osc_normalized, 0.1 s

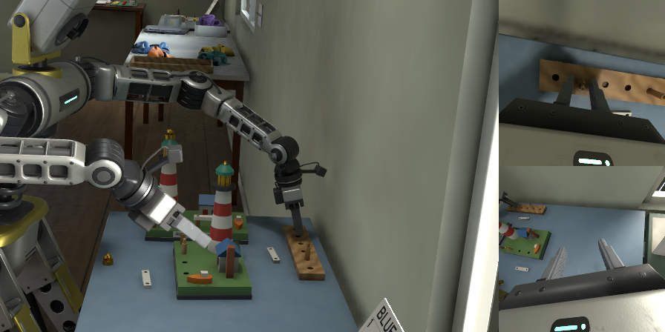R 461 -362 254, 62 44 -65, 58 -82 0, 60. L 613 283 42, 25 4 -97, 15 -99 0, 29. Base. Camera 680 -1564 728, -10 96 -28, 99 13 6

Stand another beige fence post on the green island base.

[0.000, 0.000, 0.000, 0.000, 0.000, 0.000, -0.09, 0.000, 0.000, 0.000, 0.000, 0.000, 0.000, 1.00, 0.000, 0.000, 0.000]
